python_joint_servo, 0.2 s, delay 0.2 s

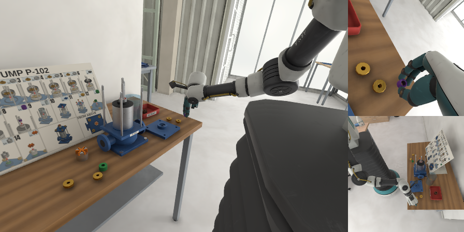R joints -8 48 70 12 -57 82, 304 -679 47, 0 0 -100, 19 -98 0, 9, tips 15 34 124, 25 60 126, 6 57 124, -10 41 58, -21 40 53. Torso joints 426. Base. Camera 211 210 435, 16 -90 -42, -97 -22 10
arm.servo_j([-0.138, 0.834, 1.218, 0.205, -0.993, 1.437])
arm.gripper.move(0.009)
arm.move_thumb(0.015, 0.034, 0.124)
arm.move_index(0.025, 0.060, 0.126)
arm.move_middle(0.006, 0.057, 0.124)
arm.move_ring(-0.010, 0.041, 0.058)
arm.move_little(-0.021, 0.040, 0.053)
torso.move(0.426)
base.move(0.000, 0.000, 0.000)

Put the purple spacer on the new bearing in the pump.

arm.servo_j([-0.297, 1.014, 1.567, 0.336, -1.087, 1.438])
arm.gripper.move(0.000)
arm.move_thumb(0.017, 0.044, 0.121)
arm.move_index(0.023, 0.053, 0.123)
arm.move_middle(0.006, 0.055, 0.123)
arm.move_ring(-0.010, 0.042, 0.057)
arm.move_little(-0.021, 0.041, 0.051)
